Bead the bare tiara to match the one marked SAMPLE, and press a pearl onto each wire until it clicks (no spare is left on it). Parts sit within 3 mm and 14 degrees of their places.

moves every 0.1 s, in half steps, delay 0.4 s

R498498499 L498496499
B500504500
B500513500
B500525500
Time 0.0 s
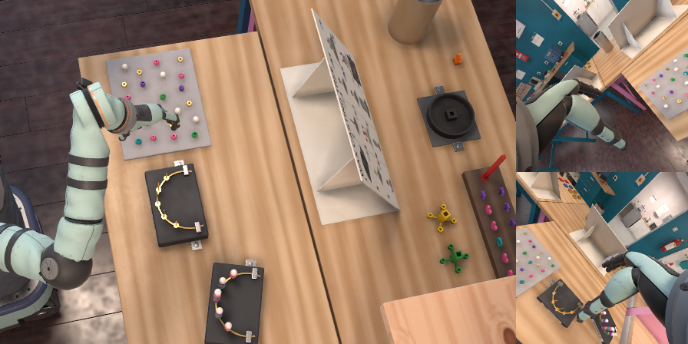C568 R478884418500600500594500534081t513490603i518589604m503590605e444881348 L439893519500600500406500466081t513510603i518411604m503410605e369889551

B500537500
R490492514 B501547500
L494500509 B501555500
B501560500
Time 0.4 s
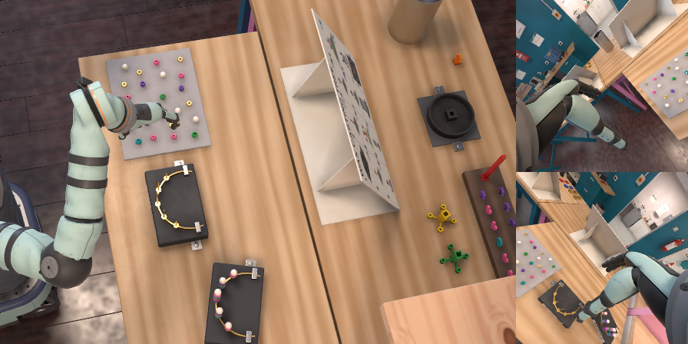C568 R477885421499600501594500534081t513490603i518589604m503590605e442881354 L438892523500600500406500466081t513510603i518411604m503410605e367889557

R499498498 B501562500
B500560500
B500556500
B501550500
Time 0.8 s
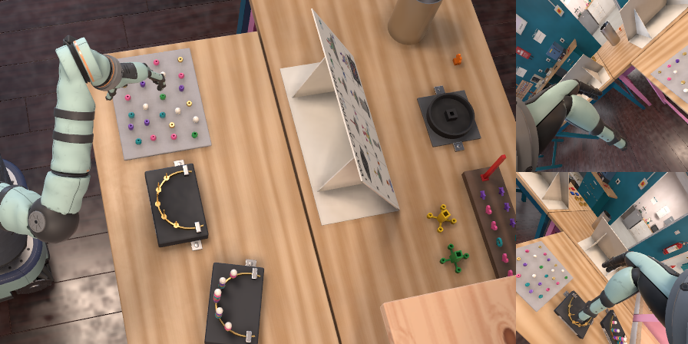C568 R468884446500600500594500534081t513490603i518589604m503590605e434881376 L430893547500600500406500465081t513510603i518411604m503410605e359889579

B501542500
B500531500
B500518500
hold
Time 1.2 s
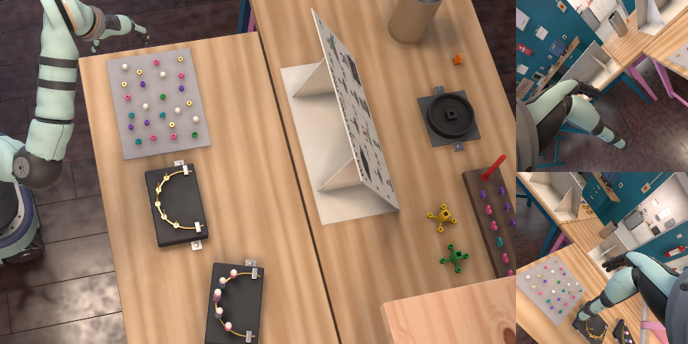C568 R459884470500600500594500534081t513490603i518589604m503590605e426881400 L421893571500600499406500466081t513510603i518411604m503410605e351889603

hold
hold
hold
hold
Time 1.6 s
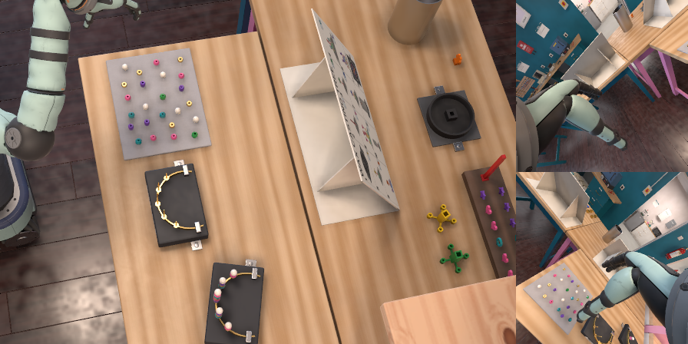C568 R457884479500600499594500534081t513490603i518589604m503590605e423881408 L418893580500600499406500465081t513510603i518411604m503410605e348889611

hold
hold
hold
hold
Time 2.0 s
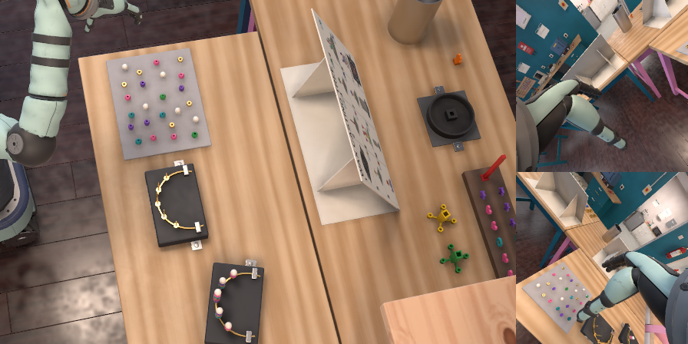C568 R457884477500600500594500534081t513490603i518589604m503590605e423881408 L418893579500600500406500466081t513510603i518411604m503410605e348889611

hold
Ri501500500
Rm501500500
Ri502500500m502500500
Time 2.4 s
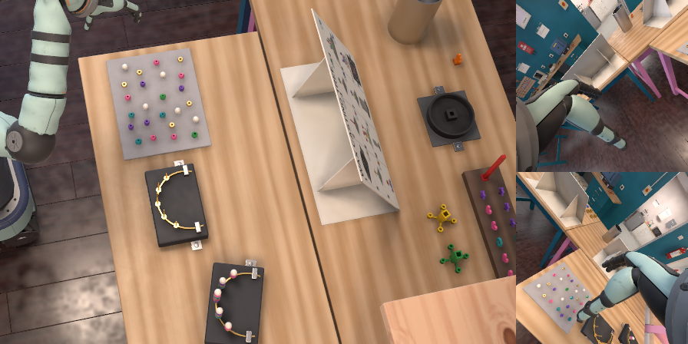C568 R457884477500600500594500534081t513490603i518589604m503590605e423881408 L418893579500600500406500466081t513510603i518411604m503410605e348889611

hold
hold
hold
hold
R503510497t500501500i500497501m500499500
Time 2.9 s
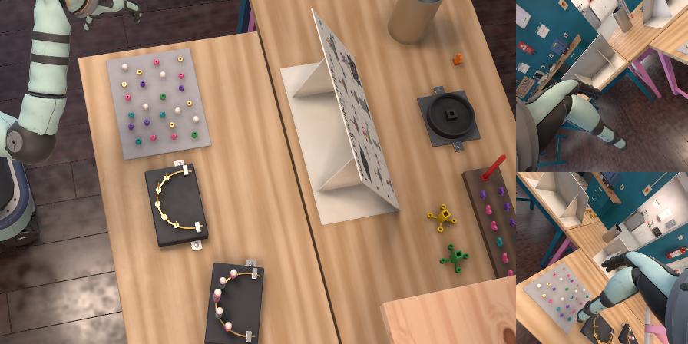C568 R457884478500600500594500534081t513490603i520589604m505590605e423881408 L418893579500600500406500466081t513510603i518411604m503410605e348889611

R507526496500502500500t500506501i500491501m500493500
R515544492500504500500t500511501i500486501m500488500
R520558489501506498500t500515501i500488500m500488500
R524570488501508498500t500513500i500490500m500488500
R526578486500508500500t500512500i500489500m500488500
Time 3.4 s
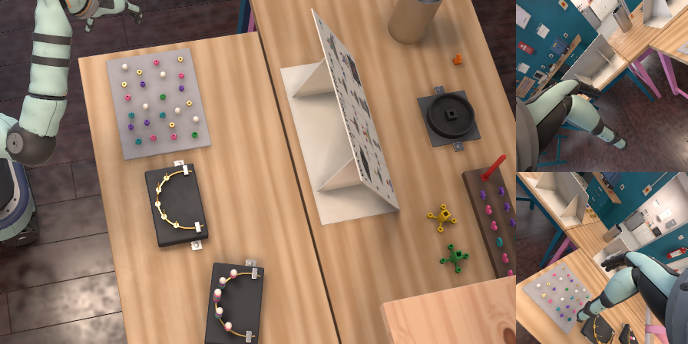C568 R458887477500600500594500534081t513491604i520586605m505588605e424882407 L418893579500600500406500466081t513510603i518411604m503410605e348889611

R526582486500508500500t500512500i500488500m500488500
R526582486500508500500t500513500i500489500m500488500
R526580486500508500500t500504500i500499500m500494500
R528580487500508500500t501510498i500495499m500495499
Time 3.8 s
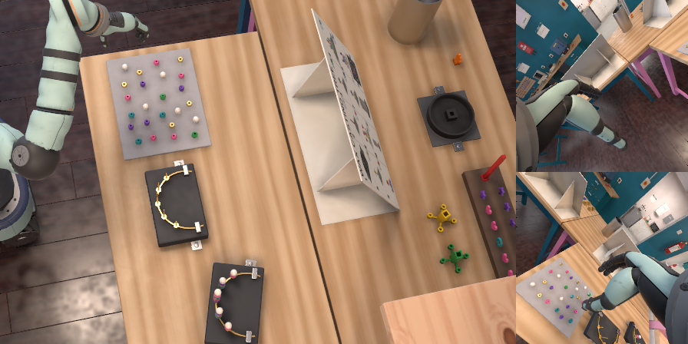C568 R464903475500600500596500528052t513507604i520571606m505573605e425891402 L418893579500600500406500466081t513510603i518411604m503410605e348889611

R528582487500506500500t500499500i500497500m500498500e508552494
R526582488500506500500t500503500i500495500m500495500
R526582488500508500500t500505499i500497499m500497499
R526580488501508498500t502523493i499489497m500489496
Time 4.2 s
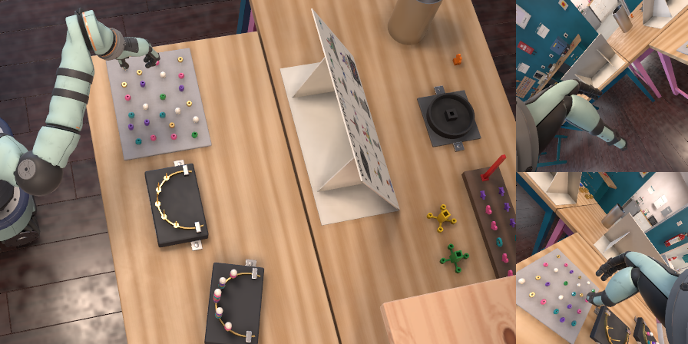C568 R471922472500600500597500522033t513517604i520563605m505562605e425900398 L418893579500600500406500466081t513510603i518411604m503410605e348889611

R524580488501508498500t499500500i500499500m500499500
R522576487500506500500t501510498i499494499m500494499
R519564491500506500500t499489503i501505501m500504502
R514552493i501504501
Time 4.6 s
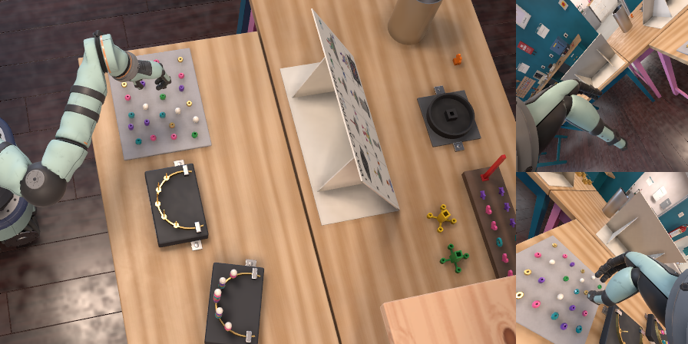C568 R477941469500600500599500517019t513525603i520556604m505557604e426910396 L418893579500600500406500466081t513510603i518411604m503410605e348889611

R507536496501502498500
R503522497
R501510498
hold
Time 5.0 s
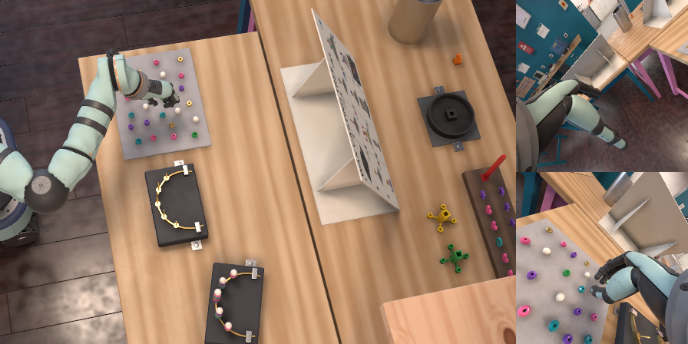C568 R482957467499600500599501513018t513525604i520556605m505556604e426918396 L418893579500600500406500466081t513510603i518411604m503410605e348889611

hold
hold
hold
R496494499
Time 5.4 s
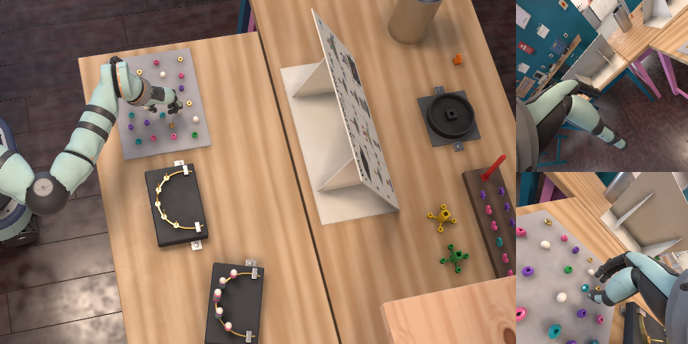C568 R483960467500600500599500512024t513521604i520558605m505557605e426919396 L418893579500600500406500466081t513510603i518411604m503410605e348889611

R496492499
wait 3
R498508501
R498520501
R498524499
R498522499
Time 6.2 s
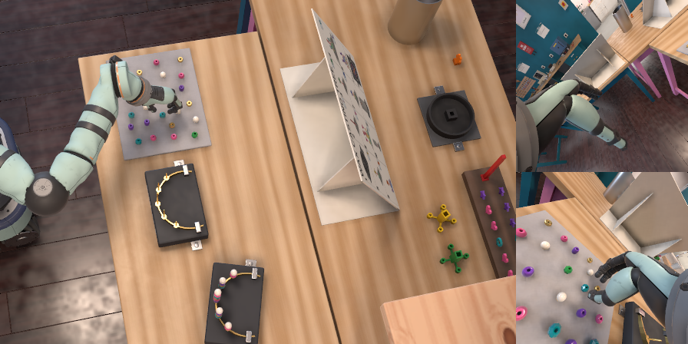C568 R482960467500600500599500512024t513521604i520558605m505557605e426919396 L418893579500600500406500466081t513510603i518411604m503410605e348889611

R498518499
R498516499
R498512499
R498508499
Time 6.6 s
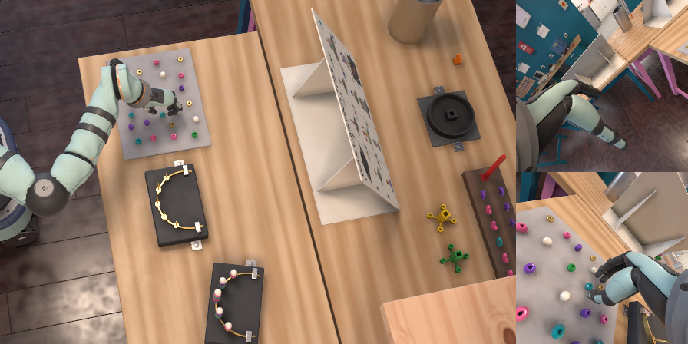C568 R482964467500600500599500512024t513521604i520558605m505557605e426922396 L418893579500600500406500466081t513510603i518411604m503410605e348889611

R498504499
R498500499
R498500499
hold
